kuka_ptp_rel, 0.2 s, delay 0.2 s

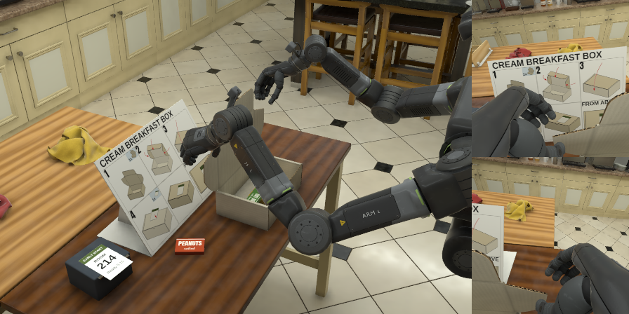R joints 60 23 -23 81 39 -82 46, 656 -187 255, 13 48 -87, 97 -26 0, 37, tips 15 21 124, 21 73 125, 4 73 125, -12 73 122, -28 75 109. L joints 60 24 -23 81 39 -81 46, 655 192 254, 13 -48 -87, -96 -26 0, 36, tips 15 -21 124, 21 -72 125, 4 -73 125, -12 -73 122, -28 -74 109. Torso joints 292. Base. Camera 29 1181 969, 40 -75 -53, -88 -47 -1

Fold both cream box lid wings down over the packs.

R: PTP_REL {A1 -1.02, A2 -0.74, A3 -0.57, A4 -0.43, A5 -0.94, A6 1.48, A7 0.28}
R: GRIP(25.3)
R: SET_thumb({thumb_x 0.1, thumb_y 2.6, thumb_z 0.0})
R: SET_index({index_x 0.0, index_y -2.5, index_z 0.0})
R: SET_middle({middle_x 0.0, middle_y -1.9, middle_z 0.0})
R: SET_ring({ring_x 0.0, ring_y -3.5, ring_z 0.0})
R: SET_little({little_x 0.0, little_y -3.5, little_z 0.0})
L: PTP_REL {A1 -1.00, A2 -0.82, A3 -0.59, A4 -0.67, A5 -0.99, A6 1.64, A7 0.18}
L: GRIP(24.1)
L: SET_thumb({thumb_x 0.1, thumb_y -2.6, thumb_z 0.0})
L: SET_index({index_x 0.0, index_y 2.5, index_z 0.0})
L: SET_middle({middle_x 0.0, middle_y 3.1, middle_z 0.0})
L: SET_ring({ring_x 0.0, ring_y 3.3, ring_z 0.0})
L: SET_little({little_x 0.0, little_y 3.3, little_z 0.0})
